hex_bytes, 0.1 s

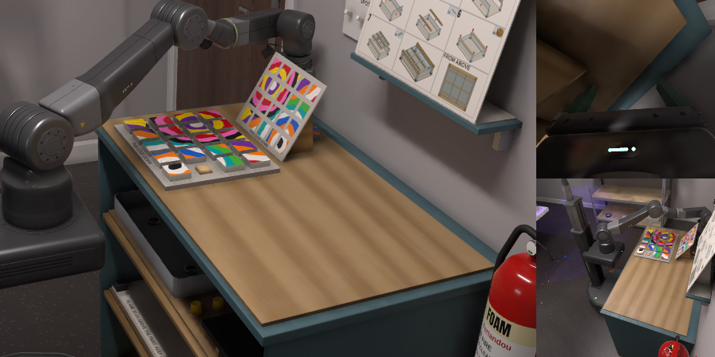R 145 869 2160, 10 99 4, 33 -7 94, 110. Base. Camera 905, 3 45 89, 100 -7 0

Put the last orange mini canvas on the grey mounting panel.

7CD7B480B7F587E86600B800800800
